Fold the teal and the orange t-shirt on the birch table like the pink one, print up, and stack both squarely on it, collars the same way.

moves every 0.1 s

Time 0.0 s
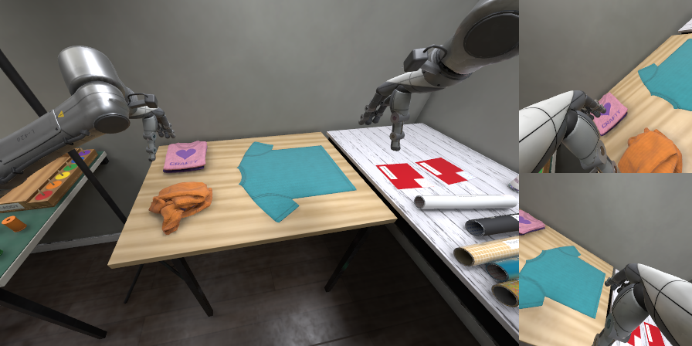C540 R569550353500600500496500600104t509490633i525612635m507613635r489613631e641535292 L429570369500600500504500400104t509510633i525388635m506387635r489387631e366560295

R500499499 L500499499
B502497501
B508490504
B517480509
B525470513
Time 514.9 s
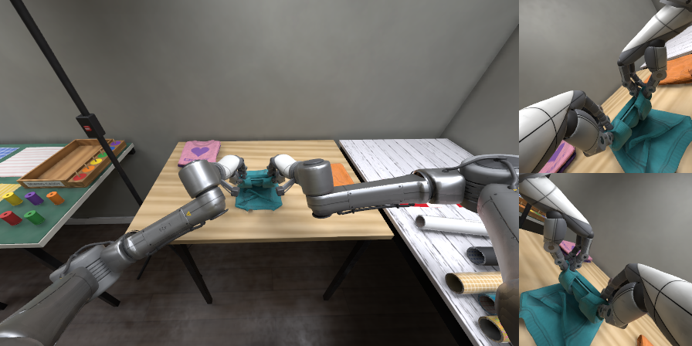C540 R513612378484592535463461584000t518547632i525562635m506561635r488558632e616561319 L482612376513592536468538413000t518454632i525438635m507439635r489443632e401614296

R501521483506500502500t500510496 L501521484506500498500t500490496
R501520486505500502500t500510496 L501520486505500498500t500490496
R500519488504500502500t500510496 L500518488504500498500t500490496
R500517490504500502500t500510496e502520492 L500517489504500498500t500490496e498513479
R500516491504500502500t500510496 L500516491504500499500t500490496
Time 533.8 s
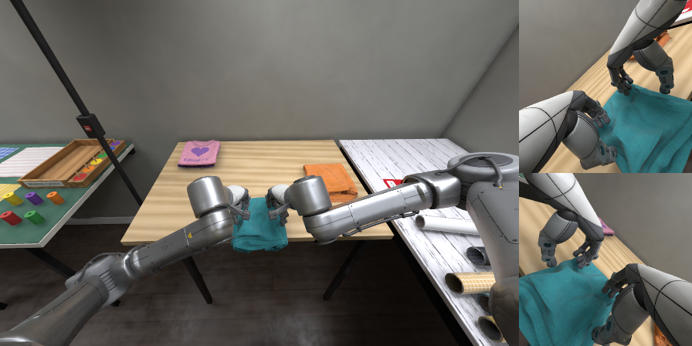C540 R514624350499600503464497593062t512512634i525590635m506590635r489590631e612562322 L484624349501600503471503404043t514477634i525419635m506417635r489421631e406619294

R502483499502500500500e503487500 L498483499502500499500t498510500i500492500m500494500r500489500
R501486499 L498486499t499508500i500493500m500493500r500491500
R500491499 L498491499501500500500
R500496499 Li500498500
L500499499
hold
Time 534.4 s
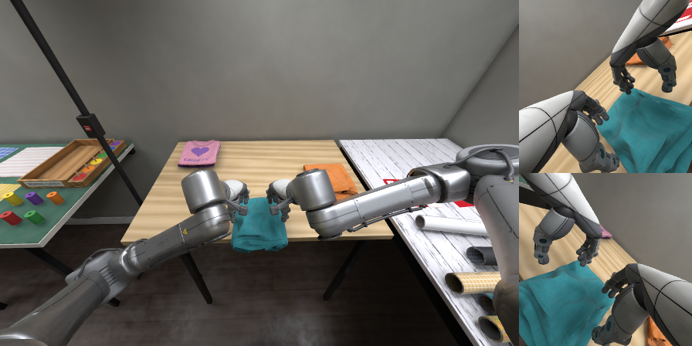C540 R515618350498600505464495593062t512512634i525590635m506590635r489590631e613557322 L483618349502600505471505404062t512488634i525410635m506410636r489410631e406618296

hold
B495502500
B483506500
B469511499
R498496494501500500500 B458515499
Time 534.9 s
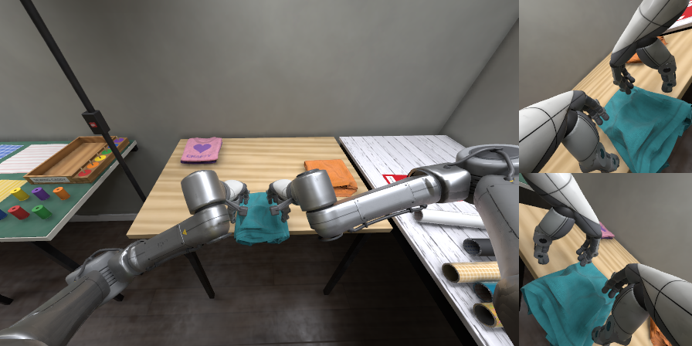C540 R514618349498600504464495593062t512512634i525590635m506590635r489590631e614557323 L483618347501600505471505404062t512488634i525410635m506410636r489410631e407618297

B450517499
R499499499 B446518499
B448518499
B455516499
B466512499
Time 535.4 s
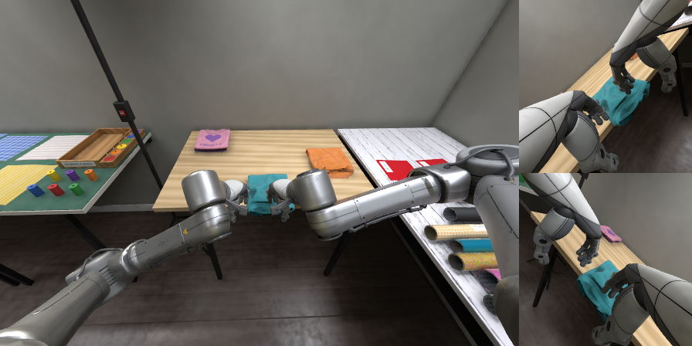C540 R515618350498600505464494593062t512512634i525590635m506590635r489590631e614557323 L484618349502600505471506404062t512488634i525410635m506410636r489410631e407618297

B479507500
hold
hold
hold
hold
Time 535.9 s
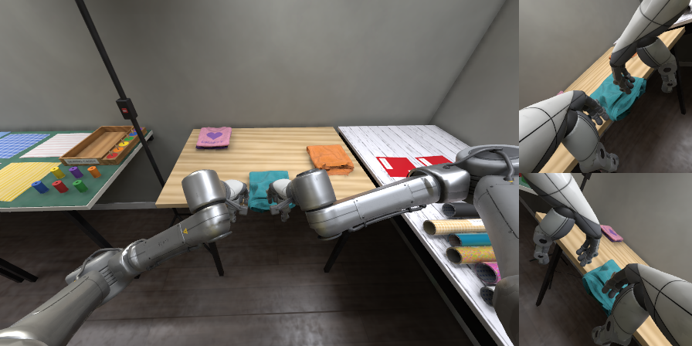C540 R514619350498600505464495593062t512512634i525590635m506590635r489590631e613557321 L483618349501600505471505404062t512488634i525410635m506410636r489410631e406618295

hold
hold
hold
hold
hold
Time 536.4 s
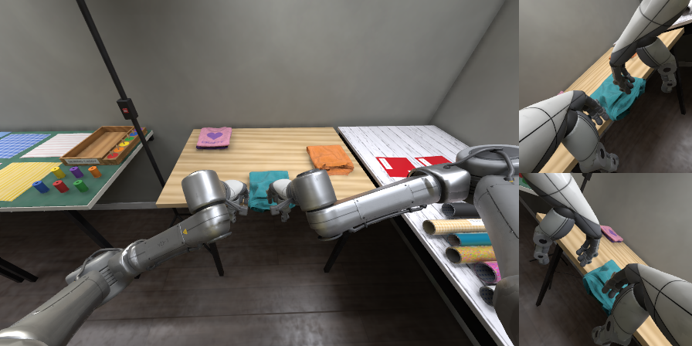C540 R515618350498600505464495593062t512512634i525590635m506590635r489590631e613557321 L483618349501600505471505404062t512488634i525410635m506410636r489410631e406618296

hold
R502501498504500501500t500499500m500501500r500501500 L501501498504500499500t500501500r500499500
R505503498507500503500t500498500i500501500r500502500 L503503498507500498500i500499500m500499500r500498500
R507504497509500504500 L503504497509500497500t500501500
R507505497510500504500t500498500i500502500m500502500r500502500 L504504497511500496500t500501500i500499500m500498500
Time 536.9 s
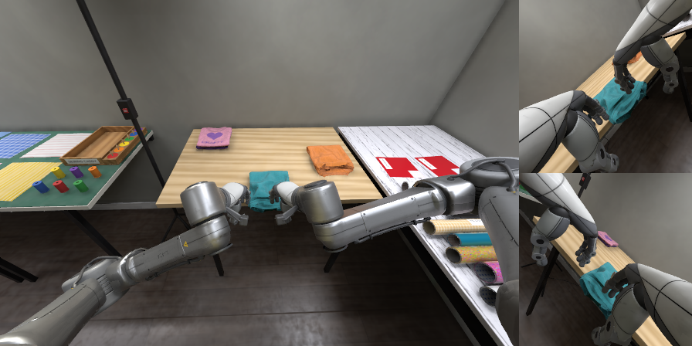C540 R517620350494599516465483592065t512510634i525591635m506591635r489592631e617562318 L485619348505599516471517406064t512489634i525409635m506409636r489408631e405620292

R507506497512500504500r500501500 L504506497512500496500t500502500i500498500r500499500
R508507497513500504500t500498500i500502500m500502500r500501500 L505508497513500496500
R509509497514500505500r500501500 L506509497514500495500t500502500i500498500m500498500r500498500
R510510497515499506500t500498500i500502500m500502500r500502500e515525477 L506509497516500495500
R510511496516499506500r500502500e515525476 L506510497517499495500t500502500i500498500m500498500r500498500
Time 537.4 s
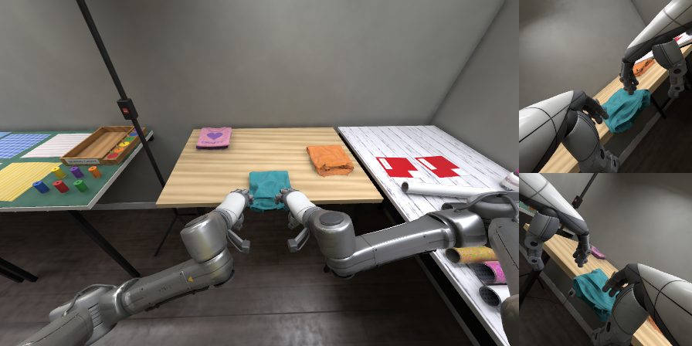C540 R521624350485590540467457584070t512508634i525594635m506594635r489594631e624575309 L488624349512590542474544414069t512491634i525407635m506406636r489406631e403628278

R510511497517500507500t500498500i500502500m500502500r500502500e513526475 L507511497517500494500
R510512500517500507500 L507512500516500494500t500502500m500499500r500498500
R509512503516500506500t500498500r500501500 L506512503516500495500t500502500i500499500m500498500e501512471
R508512507514500505500m500501500r500501500 L506512506515500495500i500499500e503511476
R507511509513500505500i500501500m500501500 L506511509514500495500i500499500r500499500e506510479
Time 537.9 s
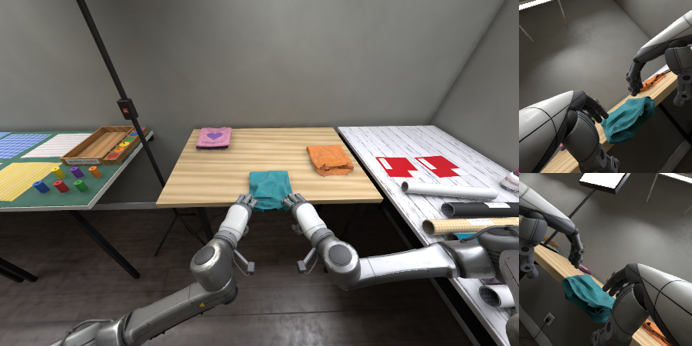C540 R526629352476574563473433569073t511506634i525595635m506595635r489596631e629587297 L492628351519574564479567429073t511494634i525405635m507404636r489404631e403636262

R506510510512499505500 L505510510513500496500i500499500
R506509510511499504500m500501500r500501500 L504509510511500496500t500501500i500499500
R505508509510500503500 L503508510510500496500
R504506508508500503500 L503507508509501497500
R502504504504500502500 L501505504
